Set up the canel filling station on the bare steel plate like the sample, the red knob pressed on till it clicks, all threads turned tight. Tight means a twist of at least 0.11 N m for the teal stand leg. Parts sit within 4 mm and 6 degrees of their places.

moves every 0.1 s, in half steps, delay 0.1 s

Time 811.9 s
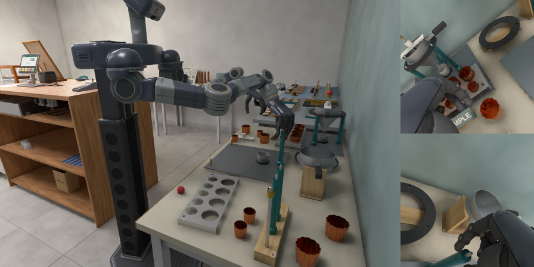C519 R586580476500600499555500417000t503536624i528557626m507545570r490541563l478541557e514537445 L574578557500600500412500547058t515490624i524417625m506417625r490460566l479461559e494563607

Rt514510498i494487495
Ri495487495
Rt514512496
Ri496485493
Rt512515494
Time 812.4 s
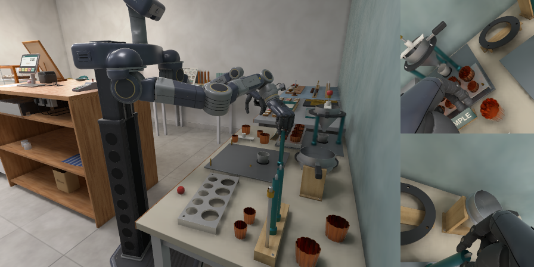C519 R586580476500600499555500417001t508536625i523558627m507545570r490541563l478541557e514537445 L574578557500600500412500547058t515490624i524417625m506417625r490460566l479461559e494563607

Rt512517493i496483492
hold
Rt510519493i498482493
hold
Rt502499500i499501500
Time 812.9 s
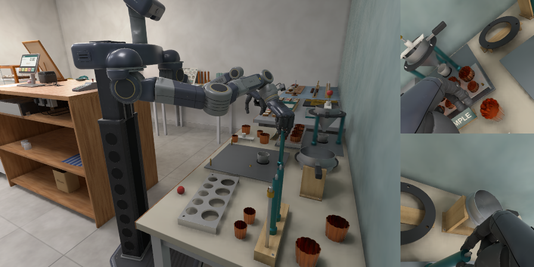C519 R586580476500600499555500417004t515533625i517560626m507545570r490541563l478541557e514537445 L574578557500600500412500547058t515490624i524417625m506417625r490460566l479461559e494563607

Rt501495500i499504500
Ri499504500
Rt496497500i503503500
Rt491501500i509500500
Rt487505500i512496500
